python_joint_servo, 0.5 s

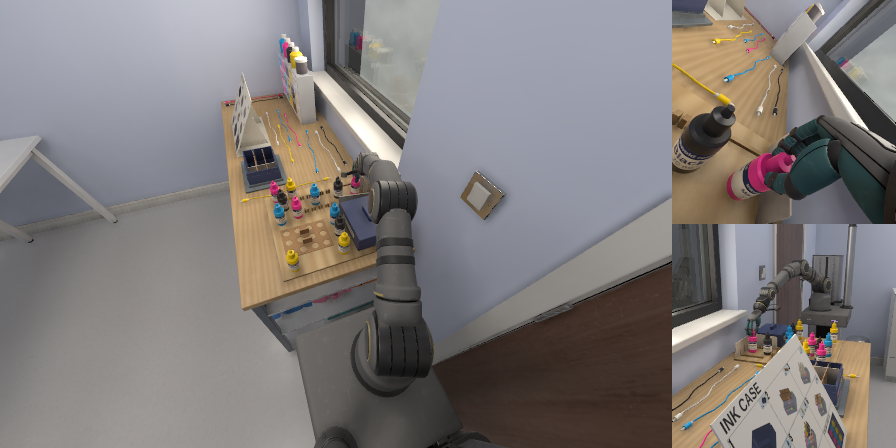R joints 22 57 5 60 -4 18 -1, 689 -197 98, 13 -4 -99, 95 -28 14, 16, tips 12 24 104, 19 53 105, 5 53 105. Torso joints 544. Base. Camera 12 133 711, 60 -21 -78, -33 -94 0
arm.servo_j([0.378, 0.997, 0.086, 1.045, -0.064, 0.320, -0.019])
arm.gripper.move(0.016)
arm.move_thumb(0.012, 0.024, 0.104)
arm.move_index(0.019, 0.053, 0.105)
arm.move_middle(0.005, 0.053, 0.105)
torso.move(0.544)
base.move(0.000, 0.000, 0.000)

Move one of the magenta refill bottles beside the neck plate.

arm.servo_j([0.319, 0.838, 0.027, 1.056, -0.068, 0.464, 0.064])
arm.gripper.move(0.001)
arm.move_thumb(0.014, 0.037, 0.101)
arm.move_index(0.019, 0.047, 0.103)
arm.move_middle(0.005, 0.046, 0.102)
